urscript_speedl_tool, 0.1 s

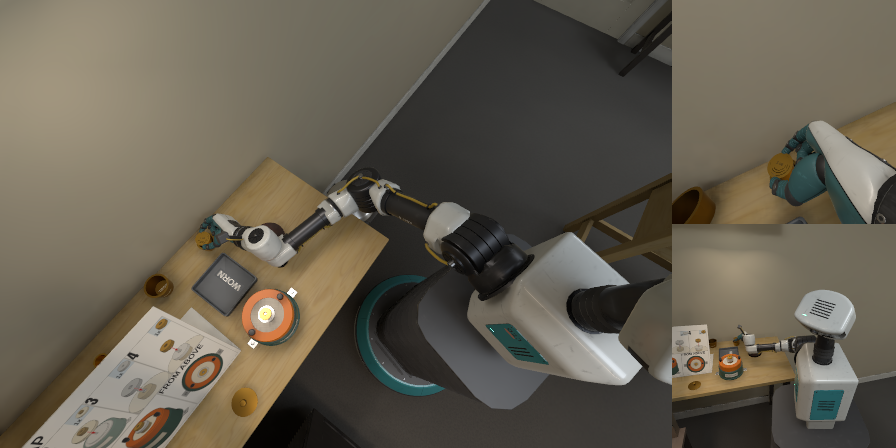R -360 873 280, -77 58 -27, -33 0 94, 21, tips 15 23 124, 14 73 125, 6 45 63, -10 43 56, -22 42 51. Base. Camera 1792, 2 94 35, 100 -2 0

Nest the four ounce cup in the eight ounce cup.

speedl(in_tool([-0.020, 0.000, 0.015, 0.00, 0.00, 0.00]), a=5)
rq_move(239)
set_thumb([0.000, 0.000, 0.000])
set_index([0.000, 0.000, 0.000])
set_middle([0.000, 0.000, 0.000])
set_ring([0.000, 0.000, 0.000])
set_little([0.000, 0.000, 0.000])
set_base([0.000, 0.000, 0.00])
